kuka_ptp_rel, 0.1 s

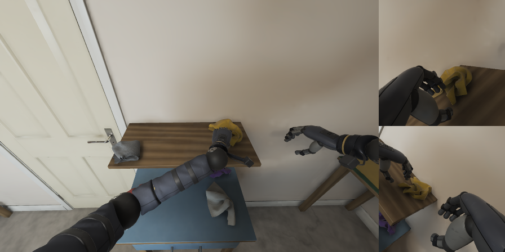R joints -20 124 -17 108 -111 -22 -142, 532 -400 1234, 38 18 -91, 82 39 42, 40, tips 15 19 124, 21 74 125, 4 75 125, -12 75 121, -28 77 109. L joints 47 -4 -63 82 -16 -58 57, 625 -167 1162, 54 -19 -82, -78 27 -57, 40, tips 15 -19 124, 21 -74 125, 4 -74 125, -12 -75 122, -28 -77 109. Torso joints 914. Base. Head 0 38. Camera 136 0 1638, 79 0 -62, 0 -100 0

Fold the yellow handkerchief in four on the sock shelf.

R: PTP_REL {A1 0.04, A2 -0.01, A3 0.03, A4 0.07, A5 0.05, A6 0.10, A7 -0.06}
R: GRIP(40.5)
L: PTP_REL {A1 0.03, A2 -0.09, A3 0.00, A4 -0.42, A5 -0.08, A6 0.33, A7 0.13}
L: GRIP(40.0)
